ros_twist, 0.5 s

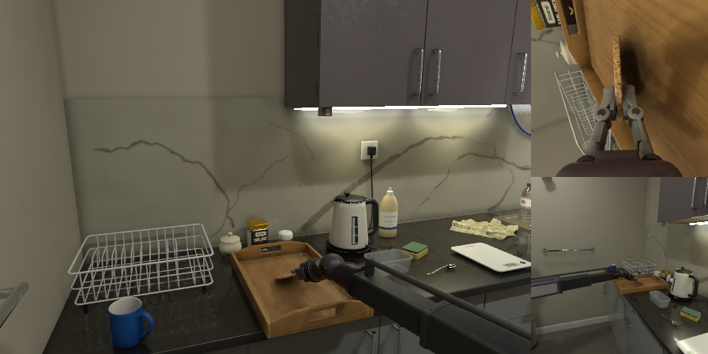R 1025 254 51, 85 22 -48, -47 -12 -88, 5. Camera 55 645 582, 94 -29 -20, -29 -96 -1

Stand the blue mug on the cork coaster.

twist: {linear: {x: 0.000, y: 0.000, z: -0.002}, angular: {x: 0.01, y: 0.01, z: 0.00}}
gripper: {position: 0.056}
